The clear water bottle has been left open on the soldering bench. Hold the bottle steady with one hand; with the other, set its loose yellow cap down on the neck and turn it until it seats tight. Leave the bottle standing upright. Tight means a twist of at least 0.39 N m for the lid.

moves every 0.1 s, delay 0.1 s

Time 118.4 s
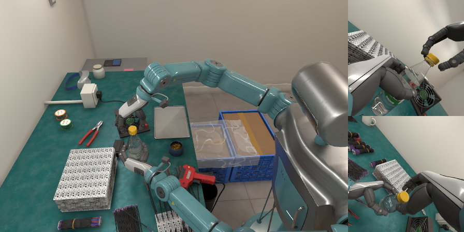C540 R465643402501600500403501476041t515519624i523574625m506575626e541614454 L465666403486500599599501514049t515486624i521423625m504422625e549670311

R500500500500486500500
hold
hold
R499500501t500502500i500498500m500497500
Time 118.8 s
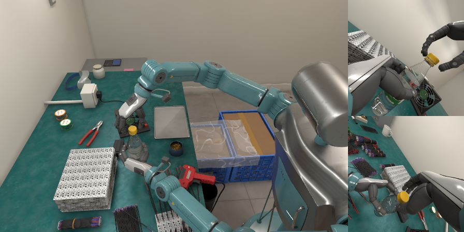C540 R465642402500600500412500453041t515519624i523574625m506575626e541617455 L465666403486500599599501514049t515486624i521423625m504422625e549670311

R498500502t500508500i500493500m500492500
R498500502500501500500t500509500i500491500m500491500
R499500500500502500500t501508498i500496499m500496498
R500500500500503500500t500499500i500498500m500498500
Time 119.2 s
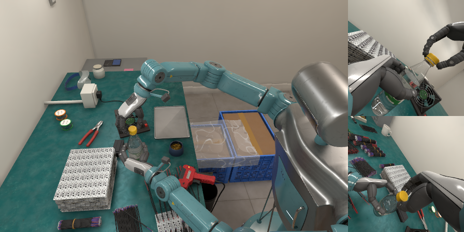C540 R465642402500600500411500454027t515525625i524568626m506567626e541617454 L464666403486500599599501514049t515486624i521423625m504422625e549670311

R500500500500506500500t501504499i500497499m500497499
R500500500500517500500t501516496i499491498m500491497
R500500500500527500500t503528491i498486496m500487495
R500500499500529500500t504530489i498485495m500486494
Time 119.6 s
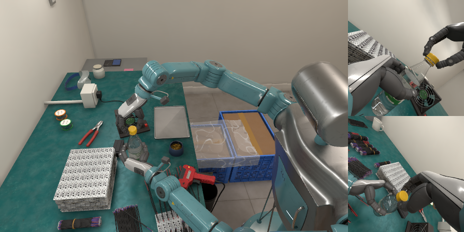C540 R465643402500600500405500470024t514527624i524567625m506565625e541616454 L464666403486500599599501514049t515486624i521423625m504422625e549670311

R500500500500527500500
R500500500500526500500i498485496m499487495
R501500499501527500500t505527490m499488495e497489486
R500500499501528500500t504525491i498486496m499489496
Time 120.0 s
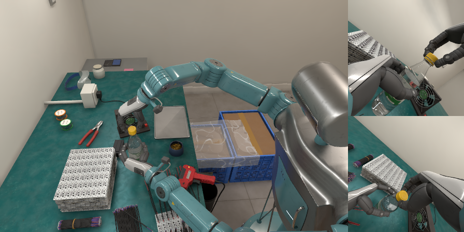C540 R465643402500600499400500508022t514528624i524566625m506564624e541613451 L464666403486500599599501514049t516486624i520423625m504422625e549670311

R500500499500529500500t504523492i498487496m500490496
R500500500500529500500t504521494i498488497m500491497
R500500500500528500500t504519495i498489497
R500500499500528500500t506518495i498490497m499491497
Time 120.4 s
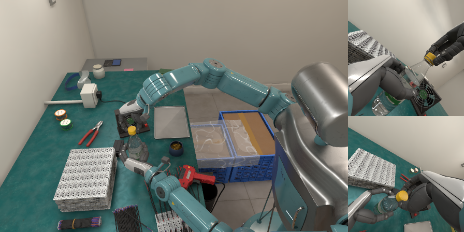C540 R465643402500600500412500548023t512528624i525566625m507564625e538609443 L465666403486500599599501514049t516486624i520423625m504423625e549670311

R500500499500528500500t508517495i498492498m499492497 Lt500470494i500520496m500511497
R500500500501521500500t509517496i498493498m499492497
R500500500501514500500t510516496i498494498
R501500500500511500500t511516496
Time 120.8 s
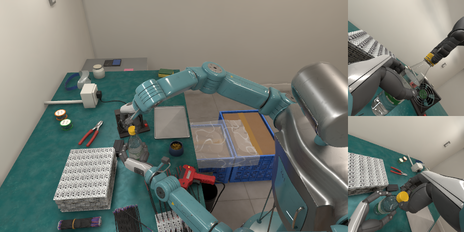C540 R465643402500600500431500572023t510527624i525565625m506565625e536608433 L465666403486500599599501514049t515486624i521423625m504423625e549670311

R501500500500510500500t512516496
R500500500500497500500t513516496 L500500500500500500500
hold
hold
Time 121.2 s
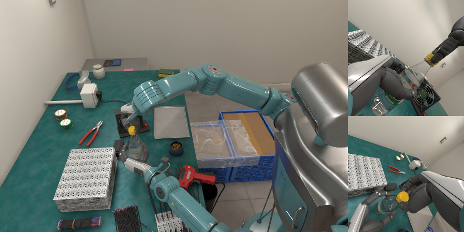C540 R465643402500600500437500577023t510527624i524565625m506565625e535608430 L465666403487500599599500513049t515487624i521423625m504423625e548669310

Rt513517495
hold
R500500500500500500500t507509498i499496499m500495498
R499500500500498500500t500501500i500499500m500499500
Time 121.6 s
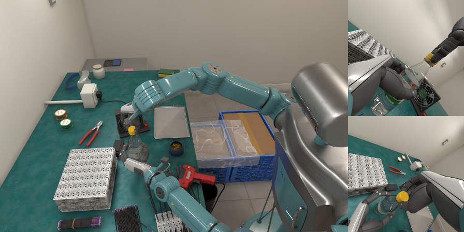C540 R465643402500600500434500575024t511527624i524565625m506565625e536608432 L465666403487500599599500513049t515486624i521423625m504423625e548669310

R499500500500496500500t500499500i500501500m500501500
R500500500500495500500t500499500i500502500m500502500
R501500500500492500500t501499500i500503500m500502500
R501500500500487500500t501498500i500503500m500503500
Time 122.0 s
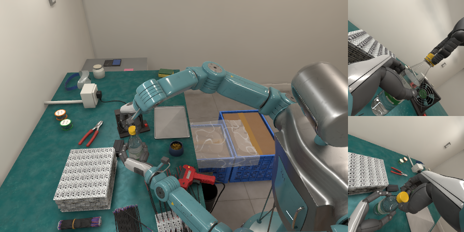C540 R465643402500600500429500570028t510524624i525567625m507567625e536608433 L465666403487500599599500513049t515487624i521424625m504423625e548669311

R500500500500479500500t503492500i500508500m500508500
R500500500500469499500t504491500i500509500m500510500
R500500500500462499500i499508500
R500500501499460500500t502497500
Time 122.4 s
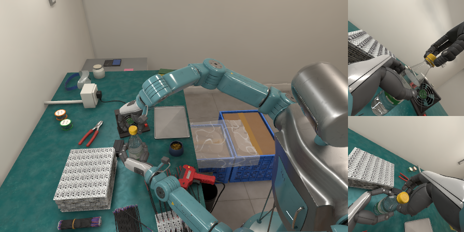C540 R465643402500600500412500547041t512518624i525573625m507574626e538609441 L465666403487500599599500513049t514487624i521424625m504423625e549669311

R500500501499465500500
R500500501500473500500t501500500
R499500500500483500500
R500500500500492500500
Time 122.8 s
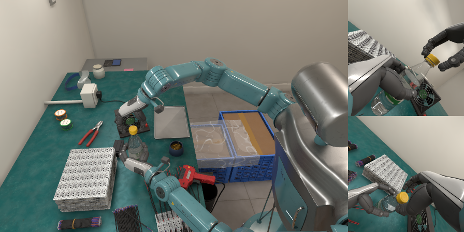C540 R465643402500600500400500497048t514515624i524578625m507578626e541612451 L465666403486500599599501514049t514487624i521424625m504423625e549669311

hold
hold
hold
R501500501t501505500i500496500m500494499
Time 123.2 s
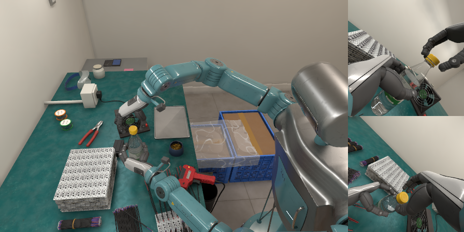C540 R465643402500600500400500493048t515515624i524578625m507578626e541613453 L465666403486500599599501514049t514487624i521424625m504423625e549669311

R502500501
R502500501500501500500i500496500m500495500
Rt500504500i500496500m500496500 Lt503470493m501511497
Ri500496500m500496500
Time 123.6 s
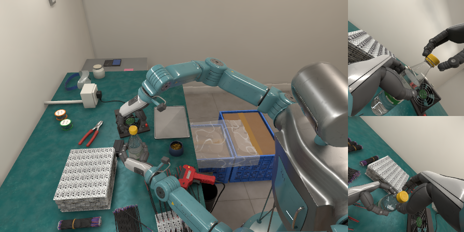C540 R466643403500600500400500493039t515520624i524574625m507573625e542613453 L465666403486500599599501514049t514487624i521424625m504423625e549669311

Rt500503500i500496500m500495500
R500500500500501500500t500503500i500496500m500496500
Rt500504500i500496500m500496500
Ri500496500m500495500
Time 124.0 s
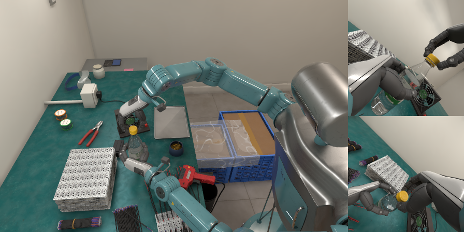C540 R466643403500600500400500494030t515523624i524569625m507567625e542613453 L465666403486500599599501514049t514487624i521424625m505423625e549670311

Rt500504500i500499500m500500501
R500500499500502500500t500505499i500498500m500498499
R500500499500504500500t501517496i499493498m499493497
R500500500500507500500t503527491i498487496m499487494
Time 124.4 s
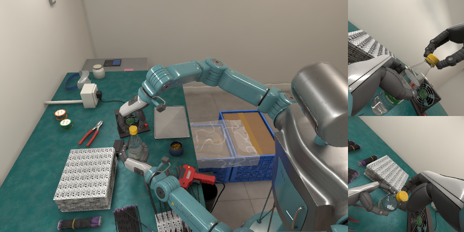C540 R466643403500600500400500495027t515525624i524568625m507566626e542613453 L465666403486500599599501514049t514487624i521424625m505423625e549670311

R500500500500510500500t503528490i498486496m499486494
R500500500500512500500t504529489i498484495m500485494
R500500500500512500500
R500500500500512500500t507528490
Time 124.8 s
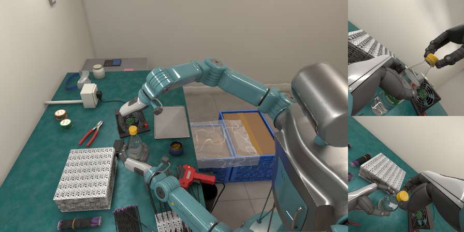C540 R466643402500600500401500510022t512528624i524566625m507565625e541612451 L465666403487500599599500513048t515487624i521424625m505423625e549669311

R500500500500513500500
R500500500500512500500
R500500500500512500500t510529489
R501500500500511500500
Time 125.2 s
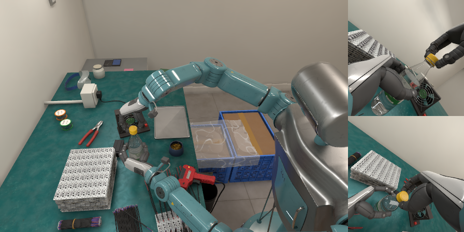C540 R466643402500600500404500527022t509528623i525565625m507565625e540610448 L465666403487500599599500513048t515487624i521424625m505423625e548669311

R501499500500509500500t513529489m498484493
R500499500500506500500 Lt504470494
R500500500500504500500t514529489m498483493
R500500500501503500500
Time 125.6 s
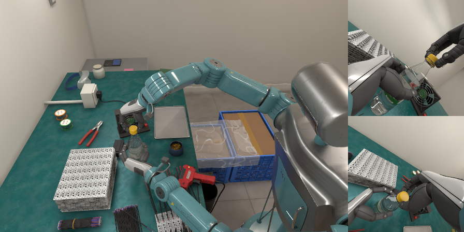C540 R466643402500600500407500537022t509528623i525564625m507566625e539610446 L465666403487500599599501513049t515487624i521424625m505423625e548669310

R500499501501503500500
R500499500500504500500t516529489
hold
R501500500500503500500
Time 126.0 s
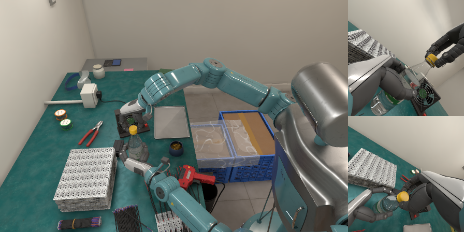C540 R466643402500600500408500540022t510528624i525564625m506566625e539609445 L465666403487500599599501513049t515487624i521424625m505423625e548669310

R501500500500503500500t517530488
R500499500500503500500
R500500500500503499500
R500500500500504500500
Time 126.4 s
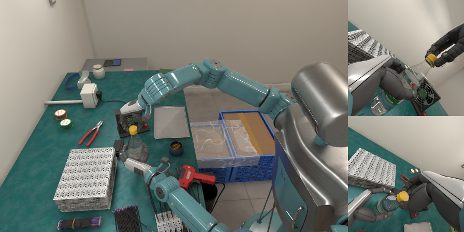C540 R466643402500600500409500542022t511528624i525564625m506566625e539609444 L465666403488500599599501512049t515487624i521424625m505423625e548669310

hold
R500499500500503500500t518530488i496486495m499483492
R501499500500503499500
R501499500500504500500
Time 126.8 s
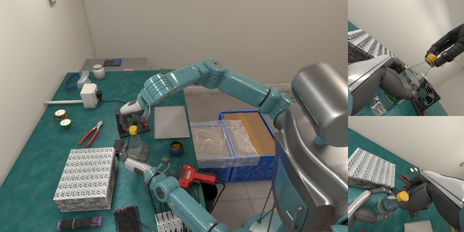C540 R466643402500600500410500544022t511528624i525564625m506566625e538609443 L465666403488500599599501512049t515487624i521424625m505423625e548669310

hold
R500500500500500500500 L500500500500500500500
Rt518531487
hold
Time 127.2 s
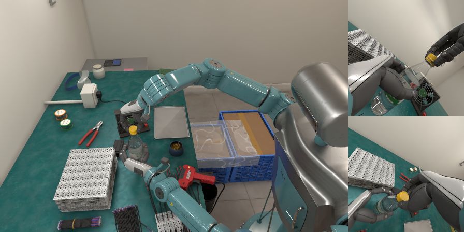C540 R466643402500600500410500544023t512528624i524565625m507565625e538609443 L465666403489500599599501511049t515487624i521424625m505423625e548668310

hold
hold
R500500500500499500500t512527491i497487496m499485494 Lt504472494i499518496m500510497
R500499500500496500500t508513497i499494499m499493498 Lt502487499i500508499m500504499
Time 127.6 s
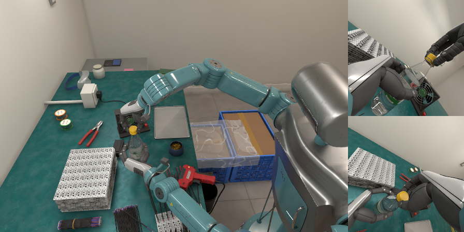C540 R466643402500600500410500544023t513527624i524565625m507565625e538609443 L465666403489500599599501511049t515487624i521424625m505423625e547668309

R501500500500495500500t500499500i500501500m500501500 Lt500501500i500499500m500499500
R501500500500495500500
R500500500500495500500t501499500i500502500m500501500 Lt500501500i500499500m500499500
R500500500500496500500t501499500i500502500m500501500 Lt500501500i500498500m500498500
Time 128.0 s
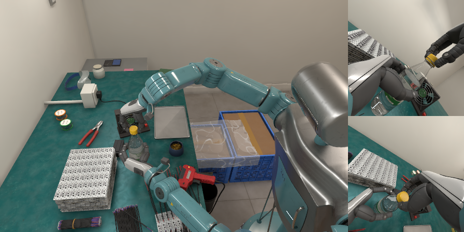C540 R466643402500600500407500537026t512525624i524566625m507567625e539610445 L465666403489500599599501511054t515490624i521422625m505421625e548668310

R500500500500497500500t501497500i500504500m500503500 Lt500502500i500497500m500497500
R500499500t502490500i500510500m500510500 L500499500t500506500i500490500m500490500
R500494500t502486500i500515500m500515499 Lt501512500i500483500m500485500
R501486499t502486500i500515500m500515500 L501500498t500514500i500482499m500483500
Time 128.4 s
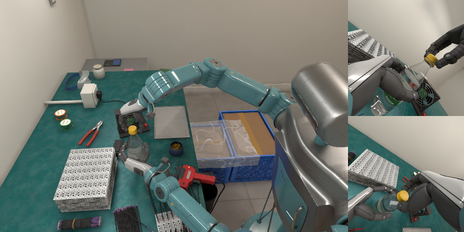C540 R466643402500600500405500533039t513520624i524574625m507574626e539610446 L465666403488500599599501512065t515494624i521414626m504414625e548669310

R504475500500500503500i500509500m500509500 L502500489t500514499i500486499m500486500
R508467501499500507500 L503500477
R514467502499500511500 L504498463t500504500
R519472502499500514500 L506496454
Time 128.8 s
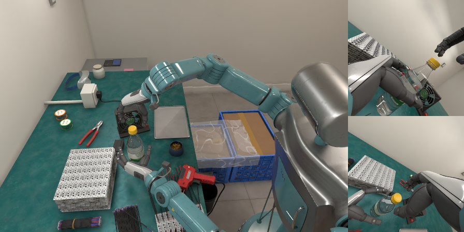C540 R468632402493600499406494533062t515508624i524585625m507585625e541606447 L466666396488500599599501512096t515510624i521397625m504398625e548670305

R520476502498500516500 L506492454
R520478502498500516500 L506489459
R519481502498500515500 L505487467
R517484501499500513500 L504489474
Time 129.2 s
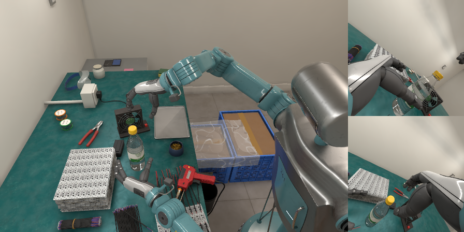C540 R475622403471596497409473533062t515508624i524585625m507585625e547604456 L468662378487500599599500513096t515510624i521397625m504397625e550672287

R512488501499500510500 L502493486
R509491501499500507500 L500497495
hold
R502498500
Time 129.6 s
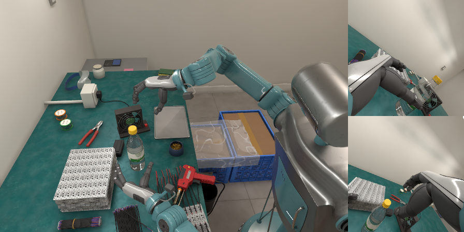C540 R480617404458591496414462533062t515508624i524585625m507585625e551603461 L469660373488500599599501512096t515510624i521397625m504397625e550670279

R500500500500500500500
R500500500
hold
hold
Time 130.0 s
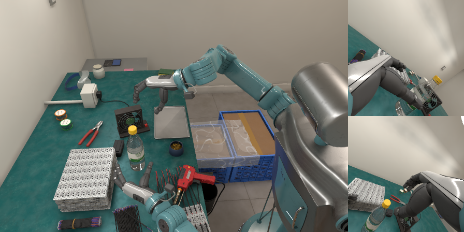C540 R480616404458591496414462533062t515508624i524585625m507585625e551603462 L469660373488500599599501512096t515510624i521397625m504397625e550670279

hold
hold
hold
hold
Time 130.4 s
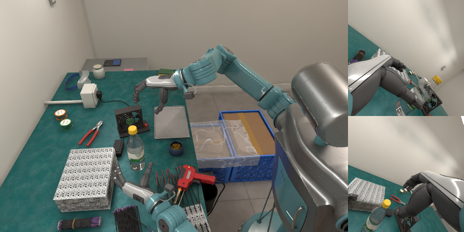C540 R480617404458591496414462533062t515508624i524585625m507585625e551603462 L469660373488500599599501512096t515510624i521397625m504397625e550670279

done
